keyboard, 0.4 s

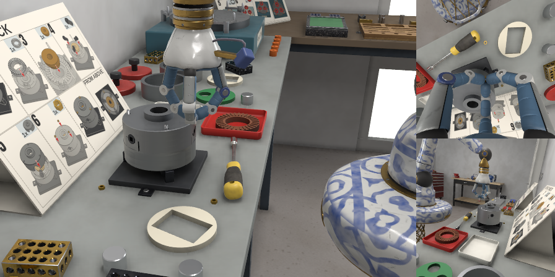R -23 286 682, -1 100 -1, -90 -2 -43, 4, tips 0 -10 132, 9 5 133, -9 5 132. Base. Camera 426, 0 42 91, 100 0 0

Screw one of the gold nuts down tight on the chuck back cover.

> a15 r23 w77 i1 q46 j1 x4
